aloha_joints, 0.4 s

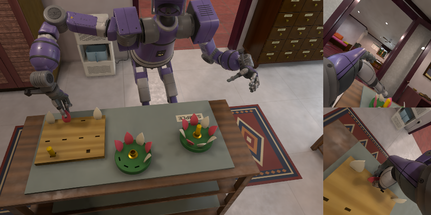R joints 93 116 -88 102 -69 69 -20, 252 -551 773, 55 17 -82, -83 14 -53, 4, tips 15 35 125, 24 55 126, 7 55 125, -10 41 66. L joints 13 26 34 128 108 -43 11, 436 254 946, 40 -91 -12, -86 -33 -38, 96, tips 15 12 123, 21 -106 124, 4 -106 125, -13 -107 122. Torso joints 299. Base. Camera 1055 -346 1612, -63 23 -74, 30 95 3
[0.234, 0.459, 0.597, 2.237, 1.878, -0.747, 0.191, 1.00, 0.015, 0.012, 0.123, 0.021, -0.106, 0.124, 0.004, -0.106, 0.125, -0.013, -0.107, 0.122, 1.629, 2.023, -1.534, 1.777, -1.211, 1.209, -0.347, 0.05, 0.015, 0.035, 0.125, 0.024, 0.055, 0.126, 0.007, 0.055, 0.125, -0.010, 0.041, 0.066, 0.299, 0.000, 0.000, 0.000]

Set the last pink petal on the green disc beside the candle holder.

[0.234, 0.459, 0.598, 2.237, 1.878, -0.747, 0.191, 1.00, 0.015, 0.012, 0.123, 0.021, -0.106, 0.124, 0.004, -0.106, 0.125, -0.013, -0.107, 0.122, 1.626, 2.043, -1.496, 1.788, -1.203, 1.244, -0.343, 0.00, 0.018, 0.064, 0.112, 0.021, 0.042, 0.120, 0.005, 0.042, 0.118, -0.010, 0.041, 0.063, 0.299, 0.000, 0.000, 0.000]
